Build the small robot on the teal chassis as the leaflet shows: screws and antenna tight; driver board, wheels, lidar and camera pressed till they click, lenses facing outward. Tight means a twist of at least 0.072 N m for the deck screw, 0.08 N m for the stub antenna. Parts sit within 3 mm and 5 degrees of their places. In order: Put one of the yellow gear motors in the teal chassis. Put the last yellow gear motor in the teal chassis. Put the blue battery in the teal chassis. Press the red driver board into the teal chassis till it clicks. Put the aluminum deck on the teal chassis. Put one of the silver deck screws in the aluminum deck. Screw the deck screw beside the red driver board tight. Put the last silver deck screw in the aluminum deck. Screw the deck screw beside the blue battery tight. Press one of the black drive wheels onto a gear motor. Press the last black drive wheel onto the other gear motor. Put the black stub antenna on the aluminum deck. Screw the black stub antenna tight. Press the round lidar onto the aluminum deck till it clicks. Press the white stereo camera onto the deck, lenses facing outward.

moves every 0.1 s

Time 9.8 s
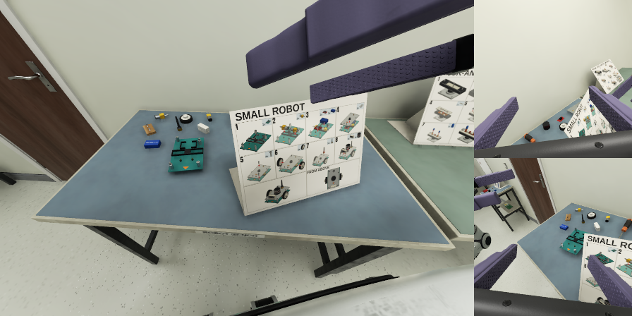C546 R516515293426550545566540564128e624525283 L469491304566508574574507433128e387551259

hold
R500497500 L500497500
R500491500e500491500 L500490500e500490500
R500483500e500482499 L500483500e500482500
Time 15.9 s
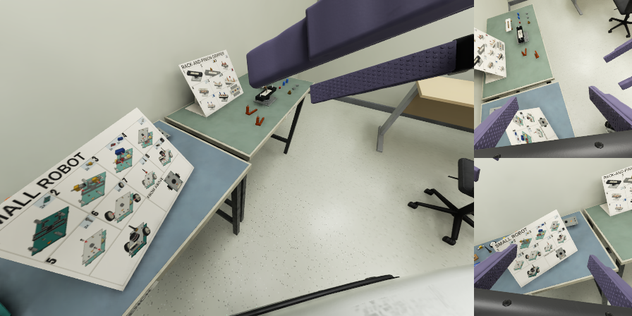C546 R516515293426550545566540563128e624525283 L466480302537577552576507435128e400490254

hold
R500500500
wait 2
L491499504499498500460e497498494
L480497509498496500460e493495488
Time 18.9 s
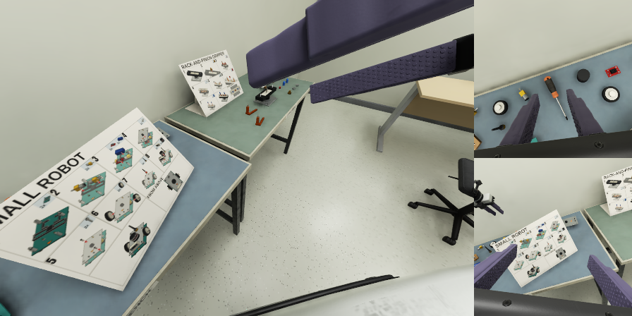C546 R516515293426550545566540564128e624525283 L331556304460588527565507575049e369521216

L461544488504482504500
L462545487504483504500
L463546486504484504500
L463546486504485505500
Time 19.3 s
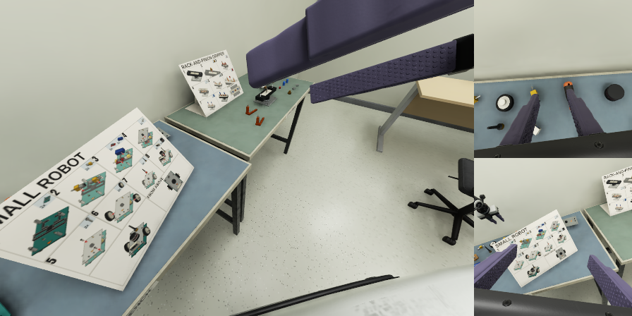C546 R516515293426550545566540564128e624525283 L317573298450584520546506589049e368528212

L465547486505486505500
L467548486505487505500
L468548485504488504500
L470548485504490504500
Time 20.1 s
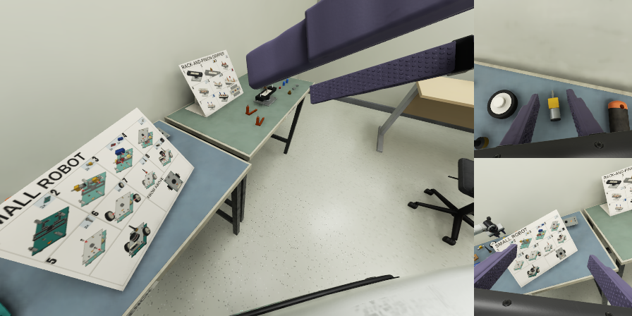C546 R516515293426550545566540563128e624525283 L292614286437577512519500598049e368535216

L496512499501500500500
L499504500
hold
hold
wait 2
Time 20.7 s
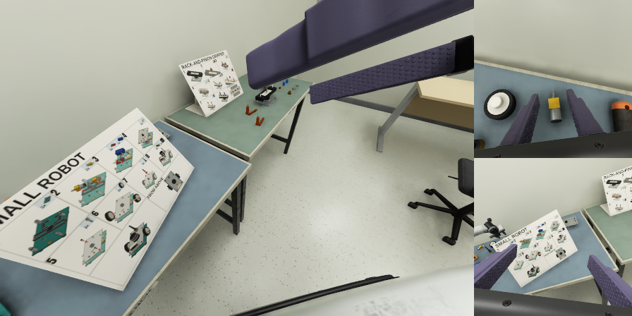C546 R516516293426550545566540564128e624525283 L291616286437577512519500598049e368536217

L500504500
L499509500
L498514500
L497516500
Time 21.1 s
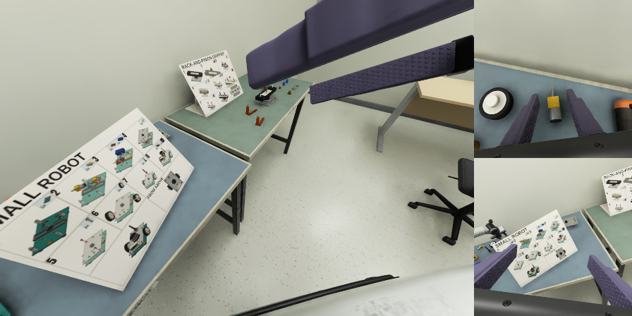C546 R516516293426550545566540563128e624525283 L290621286437577512519500598049e368537219

L497513500
L498509501
hold
L500501500
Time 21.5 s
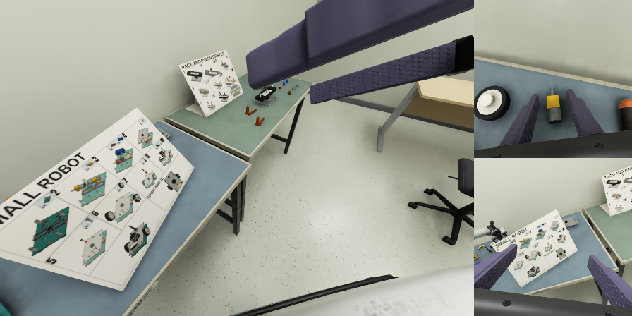C546 R516516293426550545566540564128e624525283 L290624286437577512519500598049e368539221

L500500500
hold
L500500500500501500460
L500500500500501500460
L500500500500500500460
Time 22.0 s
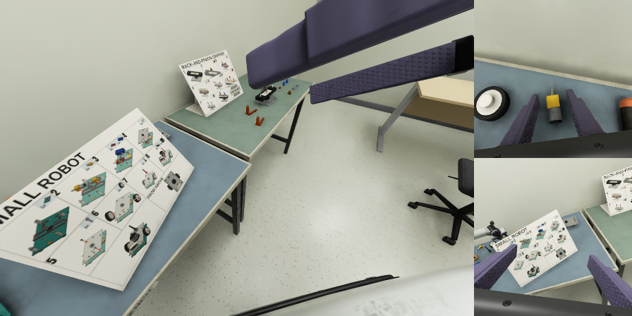C546 R516516293426550545566540564128e624525283 L290624286438577513520500598049e368539221

hold
hold
L500500500499500500471
hold
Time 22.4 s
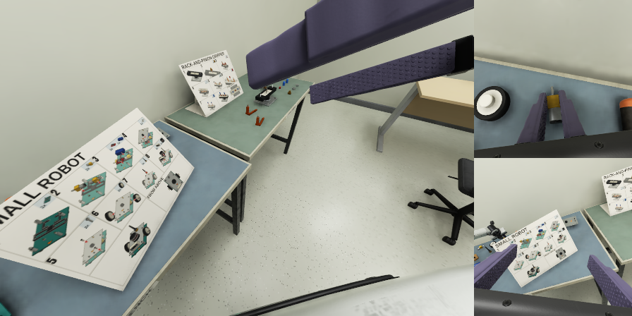C546 R516516293426550545566540564128e624525283 L290624286438577512520500598021e368539221

L500500500500500500500
L500498500
L501490499500498499500
L503481496500495499500
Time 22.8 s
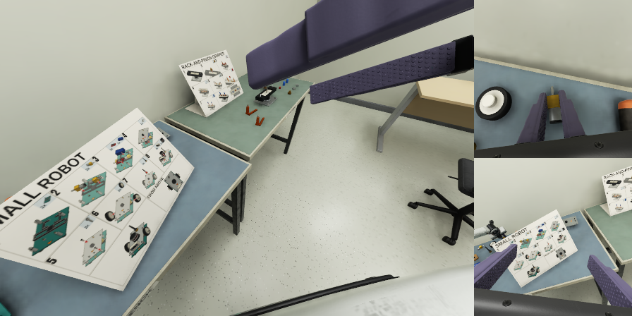C546 R516516293426550545566540563128e624525283 L290621286438578511518500598021e368538220

L511476486501490497500
L521475475501484495500
L530478465500477494500
L536483458500472494500
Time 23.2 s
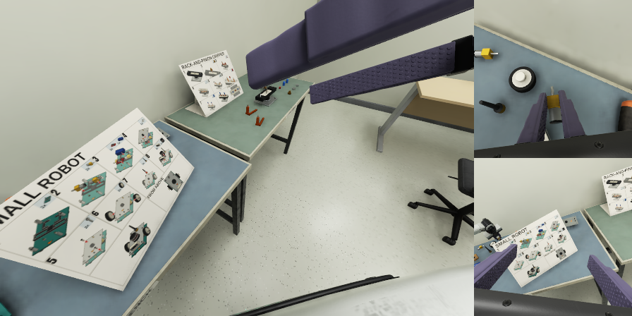C546 R516516293426550545566540564128e624525283 L301611274443582496490498599021e368535212

L539487455500468495500
L540490454499466496500
L540491454497465497500
L540492453496465499500
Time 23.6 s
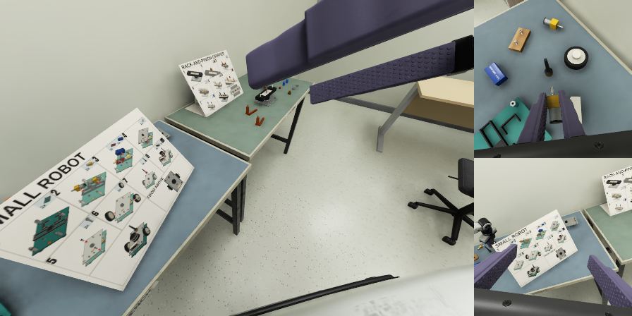C546 R516516293426550545566540563128e624525283 L318606254455584469443500582021e368535204

L541494454496467501500
L542497453495468502500
L542500454494471503500
L540506456494475504500
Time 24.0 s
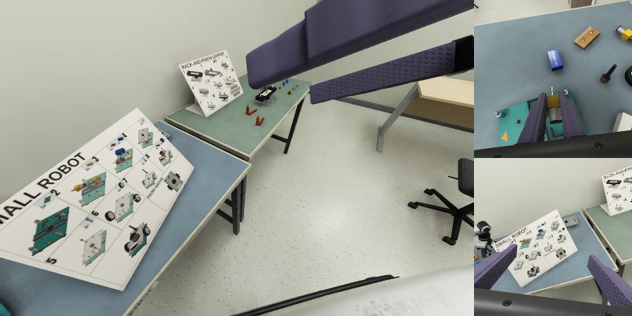C546 R516516293426550545566540564128e624525283 L336606235470579447413501550021e369536199

L530514467496483503500
L518521480497490501500
L508519491
L502513498
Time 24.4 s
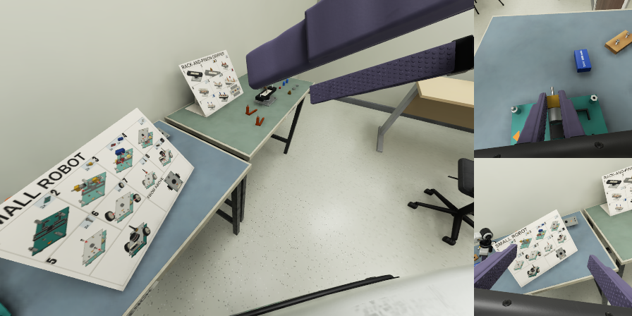C546 R516516293426550545566540564128e624525283 L343613227476577441408501538021e369537197

L501507500
L501504500
L500502500
L500501500
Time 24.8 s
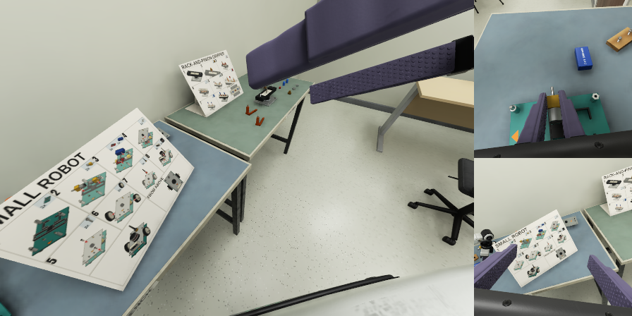C546 R516516293426550545566540564128e624525283 L344615227476577441408501538021e369537197

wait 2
L500500500
L500502499
L500503499500500501500
L500503499
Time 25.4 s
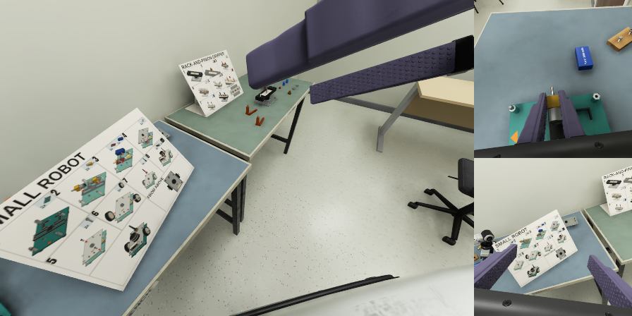C546 R516516293426550545566540564128e624525283 L344616227476577441408500538021e369537197

L500503500
L500504500
L500505500
L500505500
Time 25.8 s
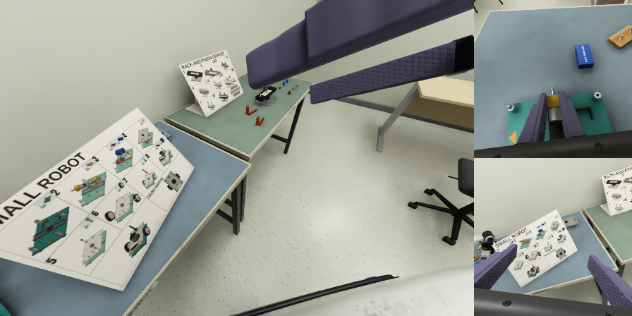C546 R516516293426550545566540564128e624525283 L344618227475577441408500538021e369537198

L500505500
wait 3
L500501500500500500515
hold
hold
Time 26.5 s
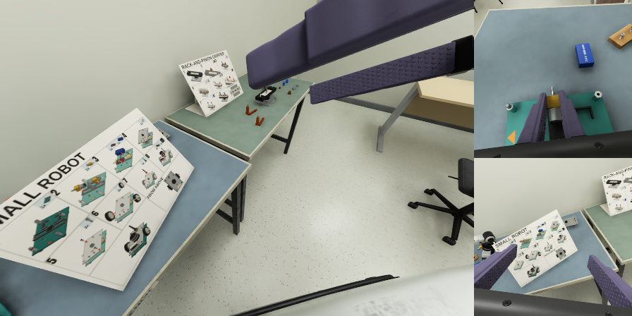C546 R516516293426550545566540564128e624525283 L343619227475577441408500538021e368537199

hold
hold
hold
L500495501
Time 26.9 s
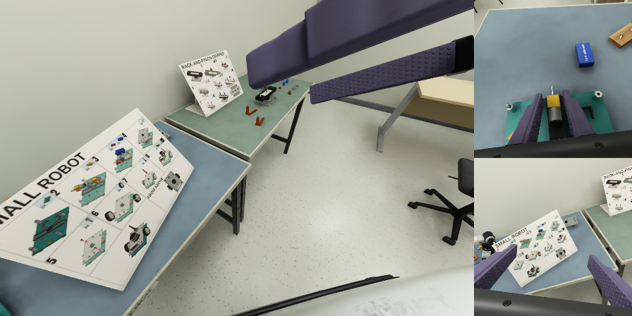C546 R516516293426550545566540563128e624525283 L344619227475577441408500538036e369537199

L499485501
L494475506501500500500
L485468516501501501500
L475465523501502502500
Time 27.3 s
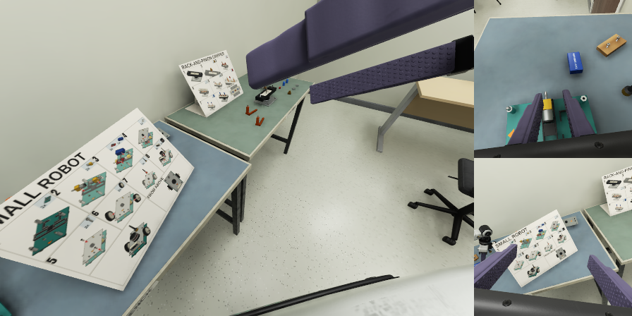C546 R516516293426550545566540564128e624525283 L339607232474577442408498539036e369536198

L465465527501503503500
L458465523501503503500
L455464517501503503500
L453464507502503504500
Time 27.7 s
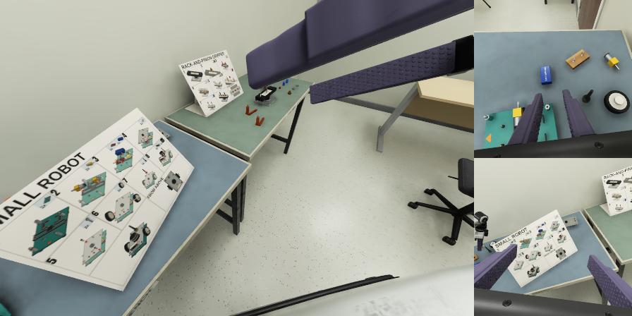C546 R516516293426550545566540564128e624525283 L320591240469578445410494543036e368535206

L452464496502503504500
L453465484501504504500
L457466474501504505500
L464470466501503504500
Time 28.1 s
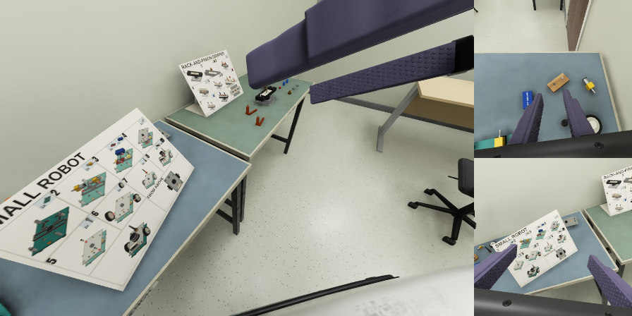C546 R516516293426550545566540564128e624525283 L301576232463577449412489546036e368533205

L471476462501502503500
L479482465
L487488472500501502500
L494493482
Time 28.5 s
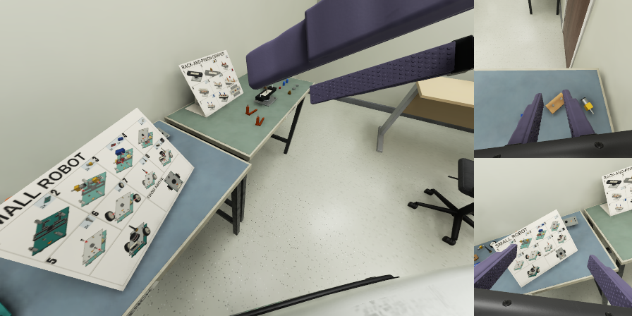C546 R516516293426550545566540564128e624525283 L294569218461577450413486548036e369534197

L498497492
hold
hold
hold
L500500500 B500500495
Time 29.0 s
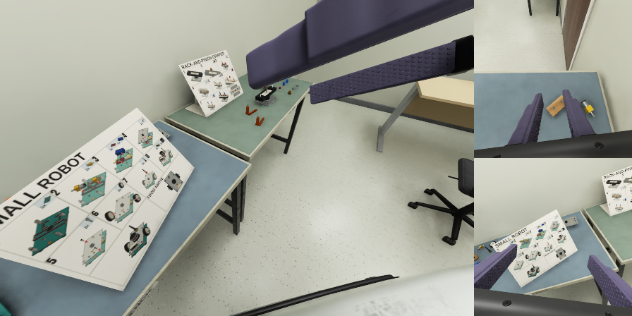C546 R516516293426550545566540563128e624525283 L294569217460577450413486548036e369534196

B500500486
B500500475
L500500502 B500500465
R501500500 B500500456
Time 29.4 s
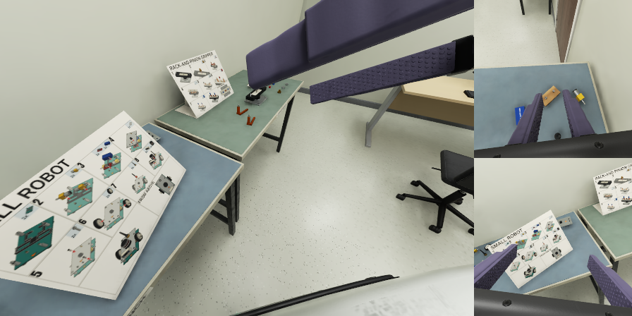C546 R516516293426550545566540564128e624525283 L293569217460577450413486548036e369534196

B500500448
B500500441
L501499501 B500500435
B500500430
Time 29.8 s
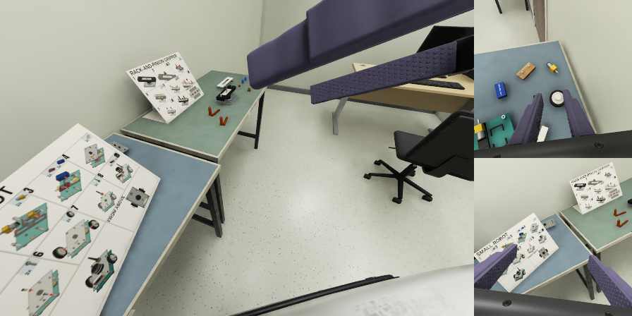C546 R516516293426550545566540564128e626525280 L293569217460577450413486548036e369534200

B500500425
R501500500 L500500500 B500500422
B500500421
B500500422
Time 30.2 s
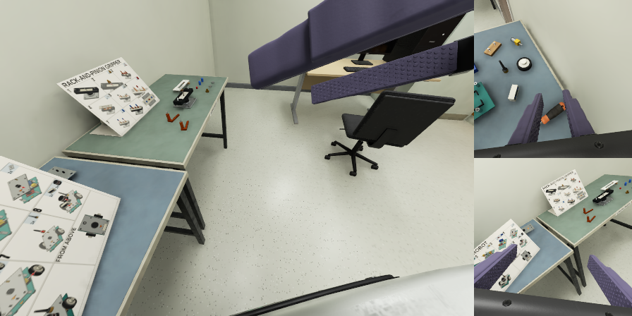C546 R517516293426550545566540564128e625525283 L294569218460577450413486548036e369534197

L500500500500501500500 B500500423
B500500425
B500500429
B500500435
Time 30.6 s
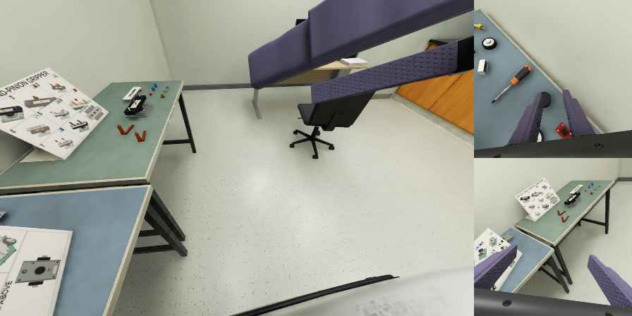C546 R517516293426550545566540563128e625525283 L294569218460577450414487548036e369534196

B500500442
R499500500 L500500499 B500500449
B500500457
L499500499 B500500466
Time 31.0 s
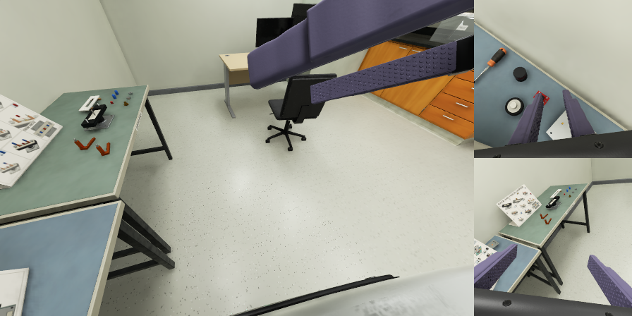C546 R516516293426550545566540563128e626525281 L294569217460577450414487548036e369534198

B500500475
L500501499 B500500485
R499500500 L500500498500499500500 B499500495
B493500500
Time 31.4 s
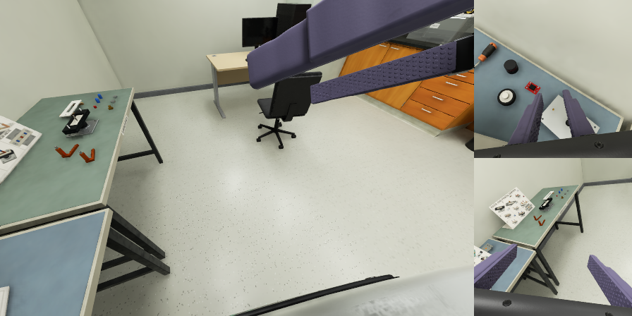C546 R516516293426550545566540563128e624525283 L294569217460577450414486548036e369534196

B484500501
B474500500
B464500500
B455500500
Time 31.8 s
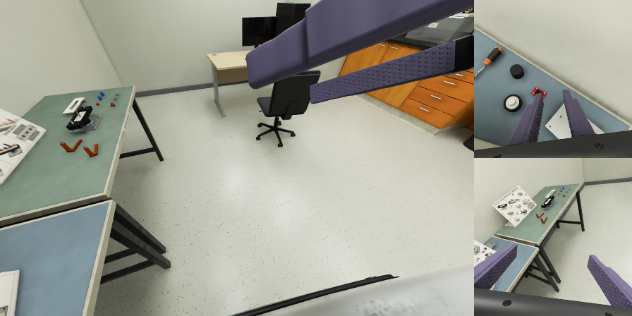C546 R516516293426550545566540563128e624525283 L294568217460577449413487548036e369534196

B448500500
B443500500
B438500500
B435500499
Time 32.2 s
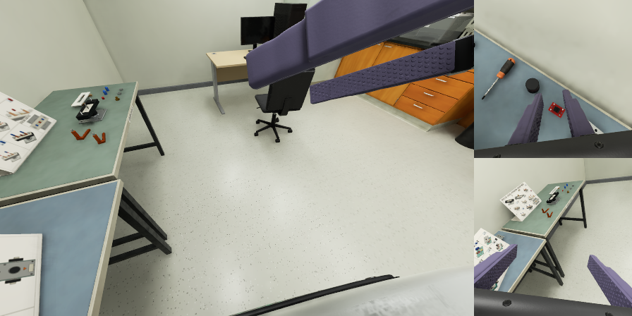C546 R516516293426550545566540563128e624525283 L294569217460577449413487548036e369534196

B433500499
B434500500
B436500501
B439500500
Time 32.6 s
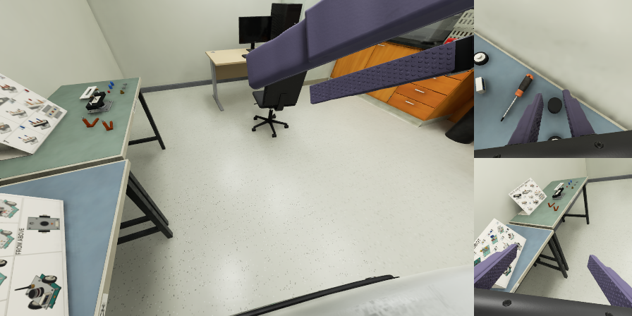C546 R516516293426550545566540564128e624525283 L293569217460577450413486548036e369534196

B443500500
B449500500
B456500500
B465500500
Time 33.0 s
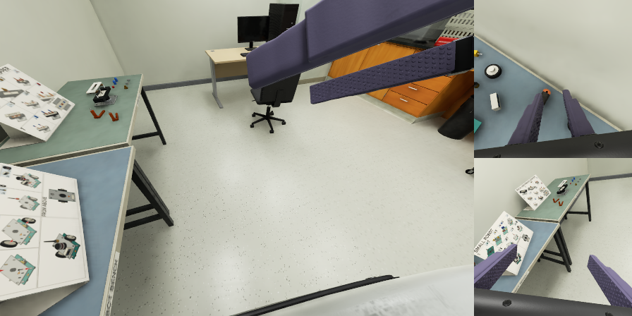C546 R516515293426549545566540564128e624525284 L293569217460577450413486548036e369534197

B475500500
B484500500
hold
L500501501 B499500506
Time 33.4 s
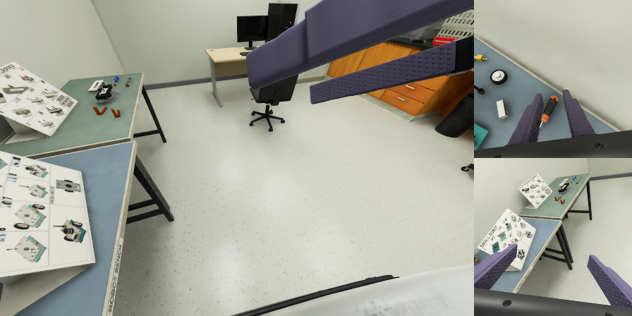C546 R516515293426549546566540564128e624525284 L293569217460577450413486548036e369534197

B501500517
B500500530
L499500497 B500500541
R499500499 B499500550
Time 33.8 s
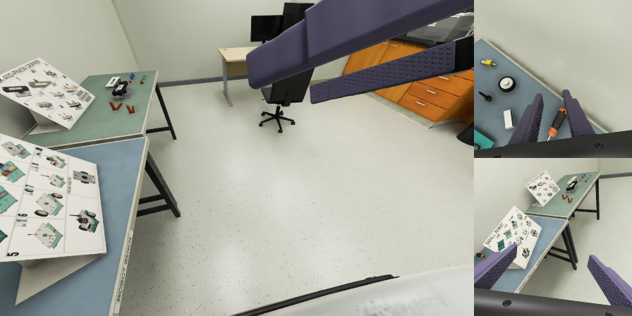C546 R516516293426550545566540564128e623525285 L294569217460577449413486548036e369534194

L500500499 B499500559
B500500566
L500500499 B500500571
B500500575
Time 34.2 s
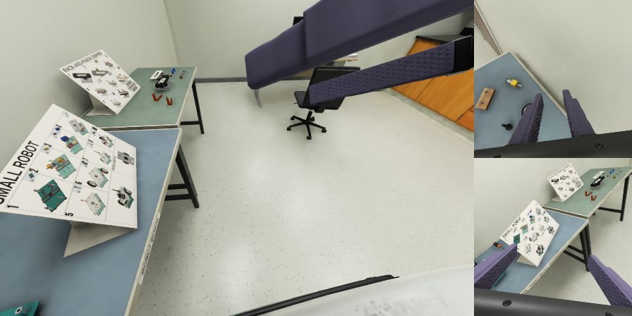C546 R516516293426550545566540564128e622525287 L294569216460577449413486548036e370534192

L500500499 B500500576
B500500575
B500500572
R500500500 B500500568
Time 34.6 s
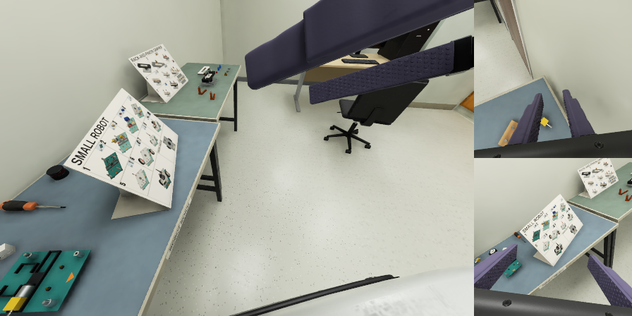C546 R516516293426550545566540564128e624525283 L294569216460577450413486548036e369534195

B500500561
L500500501 B500500553
B500500543
B500500532
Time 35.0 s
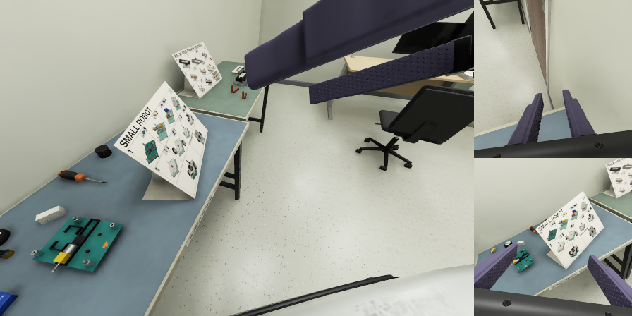C546 R516516293426550545566540564128e623525285 L293569216460577450413486548036e369534194

L501500501 B500500521
R501500500 L501500502
L500500502
hold
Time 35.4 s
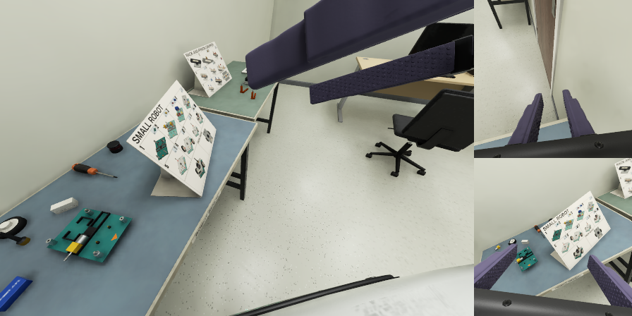C546 R516516293426550545566540563128e624525283 L294569217460577450413486548036e369534196

hold
hold
L502502508500505496514
L505505516500511492500
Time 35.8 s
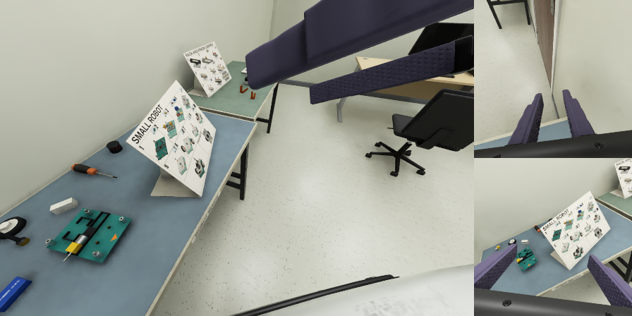C546 R516516293426550545566540564128e624525283 L294569218461578451414489550036e369534197

L506509522500518488500
L507514525500524485500
L507517527500529483500
L508518527501532483500
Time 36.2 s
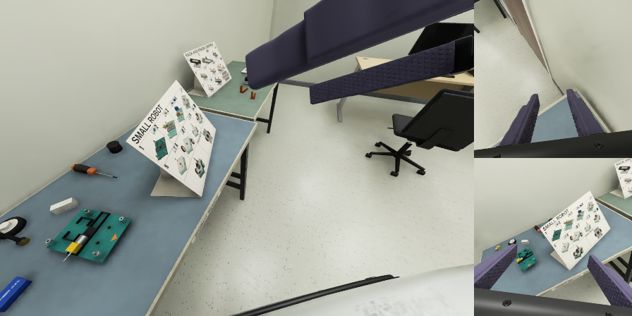C546 R516516293426550545566540564128e624525283 L297575229464586464436505577050e369534198

L507519525502534484500
L507519523502535486500
L507519522503536488500
L506519522504537489500
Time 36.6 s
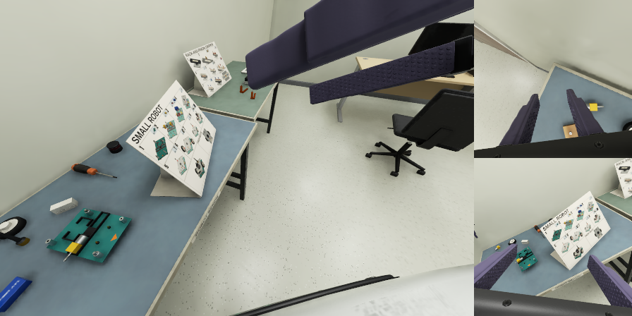C546 R516516293426550545566540564128e624525283 L300583239469594485486512598050e369534195

L506520520504537491500
L506520519505537493500
L506520519506537495500
L506519519506537497500
